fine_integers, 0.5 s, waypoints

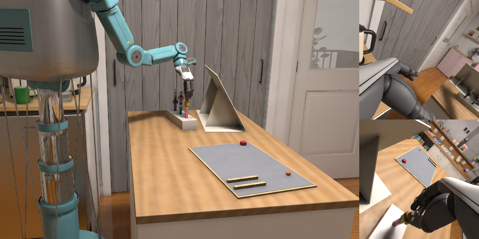R 336 -503 157, 0 0 -100, -81 -58 0, 9, tips 15 35 124, 24 58 125, 6 60 125. L 326 252 299, -8 -92 -37, -99 4 12, 96, tips 15 12 123, 21 -106 124, 4 -106 125. Base. Camera -1132 -957 463, 91 31 -27, 32 -95 2
33559,-50290,15701,-27947,14306,13,949,1512,3451,12388,2380,5804,12515,600,5995,12525,32601,25222,29866,14844,-14256,8708,9600,1516,1198,12310,2120,-10565,12424,410,-10618,12530,0,0,0

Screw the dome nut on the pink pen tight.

33305,-50165,15701,-31380,-1771,82,1808,1513,3103,12388,2330,6261,12517,599,6286,12531,32565,25226,29869,14871,-14297,8760,9600,1513,1192,12312,2122,-10561,12426,410,-10614,12531,-8,10,2
